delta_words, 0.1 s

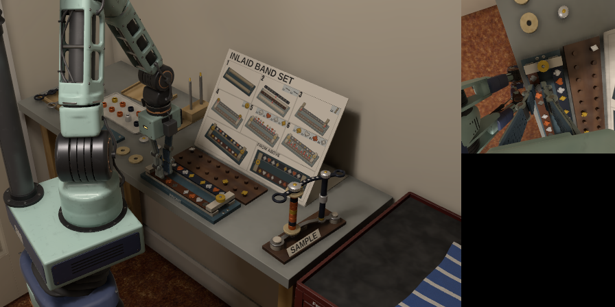R -181 1038 1460, 1 100 1, 70 -1 71, 16. Base. Camera 1093, 0 56 83, 100 0 0

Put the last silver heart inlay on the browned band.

R left 3 down 7 near 4 tipaway 0 close 3 B500500500
